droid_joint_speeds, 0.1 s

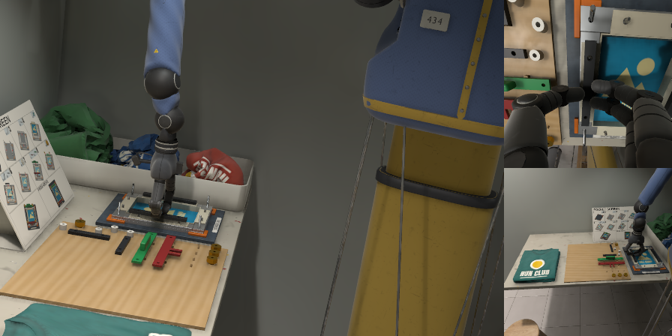R joints 29 97 -94 117 -27 -19 -99, 220 -663 47, -1 0 -100, -95 -30 1, 9, tips 0 -17 159, 15 14 160, -15 14 160. Torso joints 944. Camera 2032 233 803, -90 -33 -28, -38 91 15

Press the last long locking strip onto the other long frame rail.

[0.00, 0.00, 0.00, 0.00, 0.00, 0.00, 0.00, 1.00, 0.000, 0.000, 0.000, 0.000, 0.000, 0.000, 0.000, 0.000, 0.000, 0.000]
